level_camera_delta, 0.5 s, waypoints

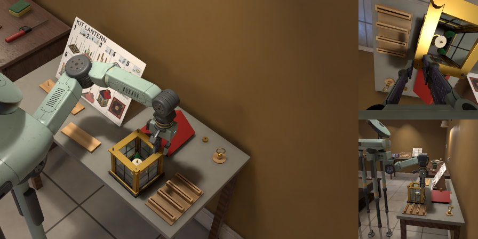R 46 1331 1012, 0 100 0, -88 -1 47, 22. Base. Camera 1504, 6 75 65, 100 -8 0

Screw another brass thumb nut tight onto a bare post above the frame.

R501500501500584499478 B500500500
